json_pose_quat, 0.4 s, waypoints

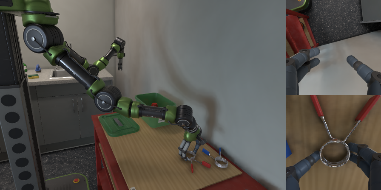R 674 -554 26, 0 0 -100, -99 -15 0, 51, tips 0 -32 144, 12 35 146, -12 36 146. L 627 459 260, 0 -1 -100, 36 93 -1, 54, tips 0 36 146, 12 -35 147, -12 -35 147. Base. Camera 143 -1162 598, 38 86 -33, 92 -39 3
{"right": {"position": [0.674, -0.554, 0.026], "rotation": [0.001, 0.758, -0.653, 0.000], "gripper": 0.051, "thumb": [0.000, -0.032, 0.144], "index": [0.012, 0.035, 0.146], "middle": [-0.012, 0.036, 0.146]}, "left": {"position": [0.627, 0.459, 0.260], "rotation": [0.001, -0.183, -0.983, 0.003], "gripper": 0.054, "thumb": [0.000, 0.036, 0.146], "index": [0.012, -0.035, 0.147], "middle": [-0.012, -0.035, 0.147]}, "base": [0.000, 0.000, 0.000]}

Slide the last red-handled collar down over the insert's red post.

{"right": {"position": [0.662, -0.546, 0.074], "rotation": [0.061, 0.816, -0.575, 0.012], "gripper": 0.036, "thumb": [0.000, -0.009, 0.138], "index": [0.012, 0.013, 0.141], "middle": [-0.012, 0.015, 0.142]}, "left": {"position": [0.627, 0.458, 0.260], "rotation": [0.002, -0.183, -0.983, 0.003], "middle": [-0.012, -0.036, 0.147]}}
